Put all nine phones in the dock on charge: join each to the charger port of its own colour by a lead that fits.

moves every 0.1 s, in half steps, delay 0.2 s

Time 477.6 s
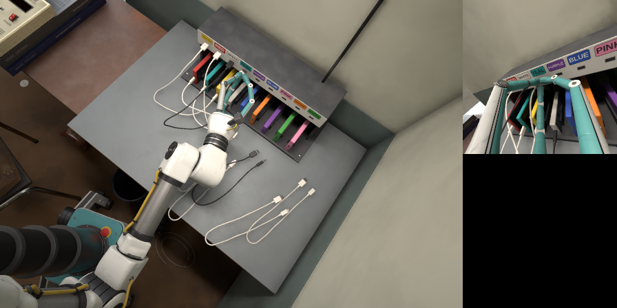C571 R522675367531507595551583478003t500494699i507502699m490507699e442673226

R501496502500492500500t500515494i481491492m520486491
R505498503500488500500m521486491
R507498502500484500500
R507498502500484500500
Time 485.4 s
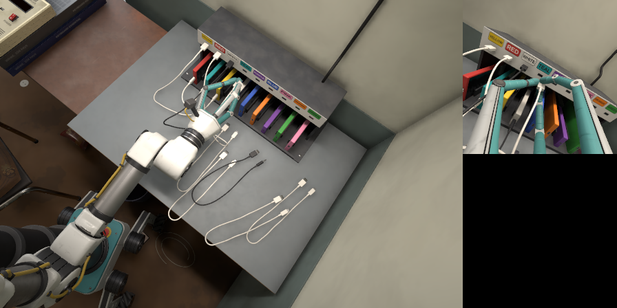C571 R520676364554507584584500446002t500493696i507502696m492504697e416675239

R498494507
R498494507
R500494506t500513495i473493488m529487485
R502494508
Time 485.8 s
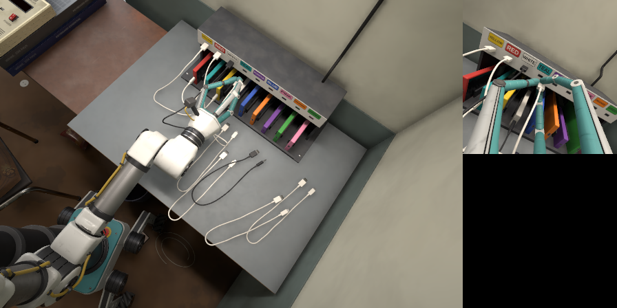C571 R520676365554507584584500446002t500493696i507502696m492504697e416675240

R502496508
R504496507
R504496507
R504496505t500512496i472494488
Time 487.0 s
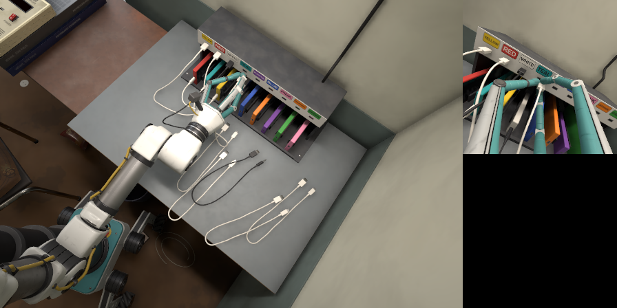C571 R522675368554507584584500446002t500494696i507503696m492504697e418675243

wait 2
Rt500510497i471495487m532486483
hold
Rt500509497i470495487
Rm532487484
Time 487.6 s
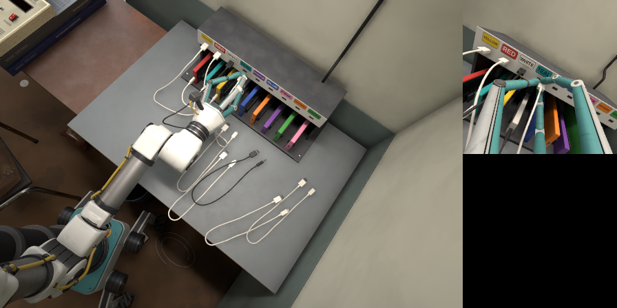C571 R522675368554507584584500446002t500494696i507503696m492504697e418675243

hold
hold
R487494485498496499500t500506498i473498489m527490487
R476492469495494497500t500504498i475499490m525491488
R466488454492492494500t500503499i477500491m524492489
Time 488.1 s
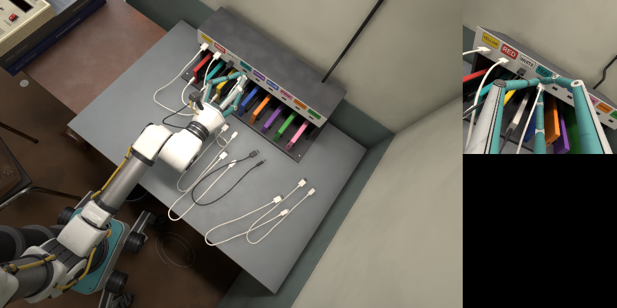C571 R522675368554507584584500446002t500493696i507503696m492504697e418675242

R456486444491490492500t500502500i479499492
R438486433486486489500m523493490
R421486421482482489500t500501500i480499493m523494490
R405490417479478485500i481499493
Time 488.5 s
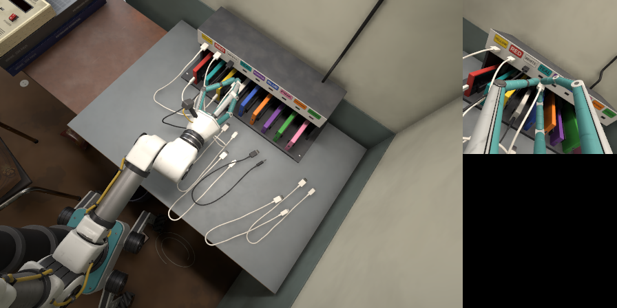C571 R515674360550510586587494451003t500493697i507504696m492505697e418675230

R395494420477476484500
R388506431477476484500m522494491e511462367
R385516442474474483500m522495491e511460382
R383532455474472483500t499501500i481498493e512462400
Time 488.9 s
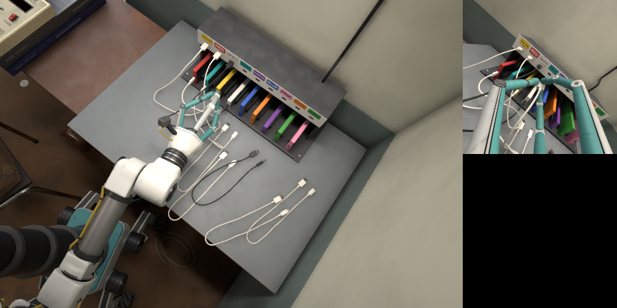C571 R499674348540518590591482463004t500492697i507504697m492505697e417670209

R387546469473472481500e513466423
R394566487472472481500e520476446
R404580501472472483500m523495490
R421596515474474483500
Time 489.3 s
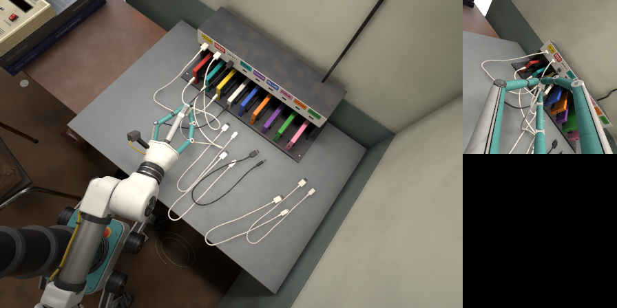C571 R481681343529528591593468480004t500492697i507504697m492505697e418665196

R438602522477476484500t500511496i484491494m519489493
R455598526480480487500
R469582524485484490500
R480564518488490493500t500511496i482492493m519490492
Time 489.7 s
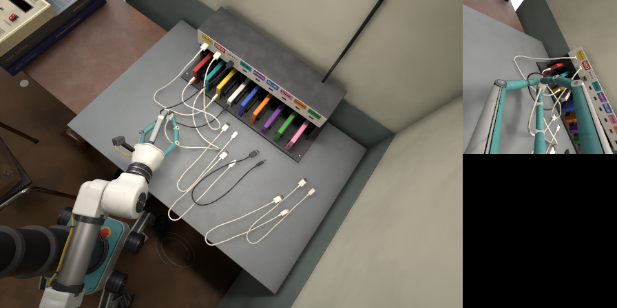C571 R469697346520538590591459497003t500493697i508502697m492504698e421665196

R486548517492492494500
R491536511493494496500
R492528509
hold
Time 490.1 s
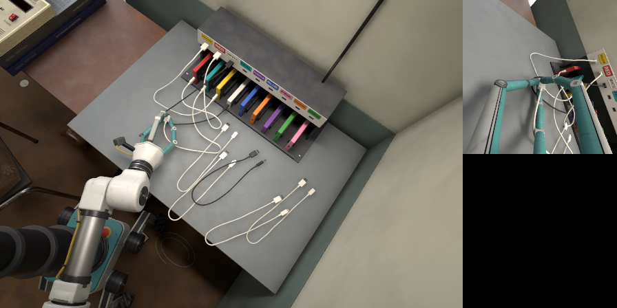C571 R467707348517543589589455504002t500494697i508503698m492504698e424667199

hold
hold
hold
hold
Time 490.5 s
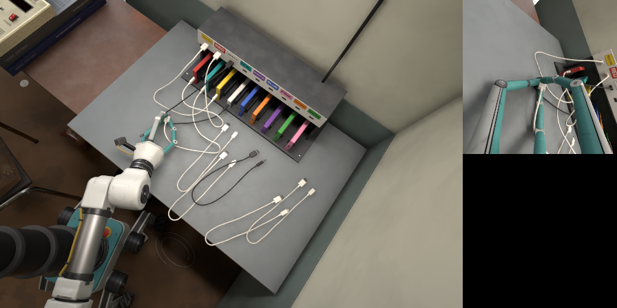C571 R466709349517543588589455505002t500494697i508503698m492504698e425667200

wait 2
R500494500
R501486498
R501474496
R494464493
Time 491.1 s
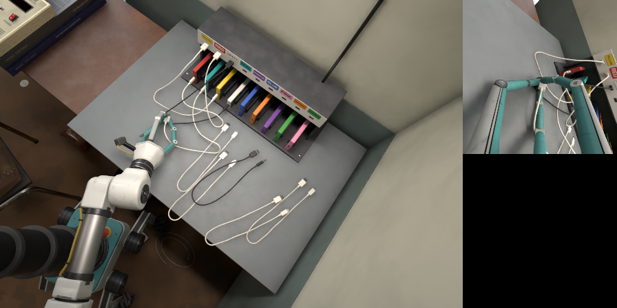C571 R467708349517544588589455505002t500494697i508503698m492504698e425667200

R476464490
R457472488
R443490483
R440508480
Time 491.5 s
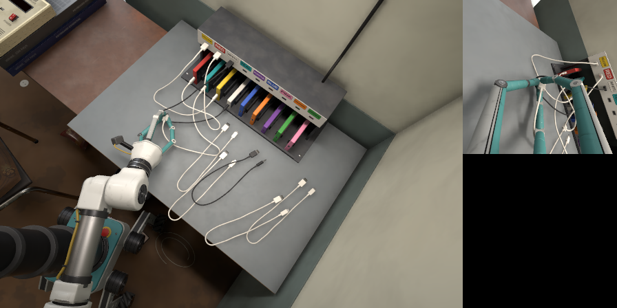C571 R465704348516544588589455505002t500494697i508503698m492504698e425666198

R451522483
R465530487
R481530493
R491526497
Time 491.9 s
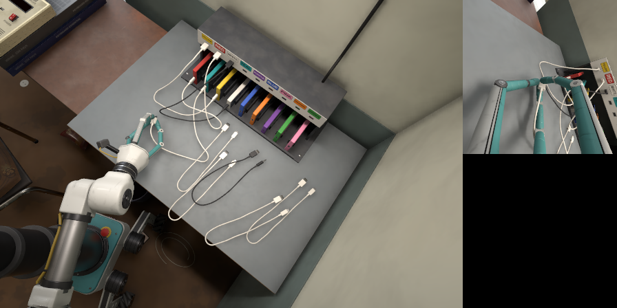C571 R457705345517544588589455505002t500494697i508503698m492504698e416665196

R496516499
hold
R498504501
hold
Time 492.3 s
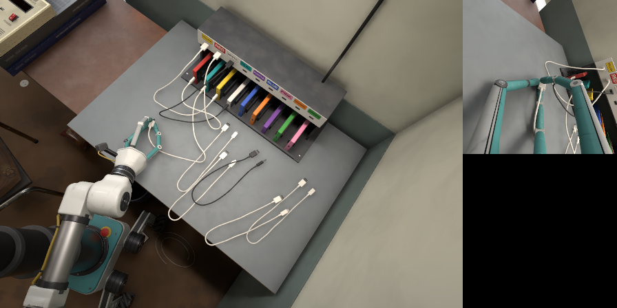C571 R455709345517543588589455505002t500494697i508502698m493505698e413665196

hold
Rt500511496m519488491
hold
hold
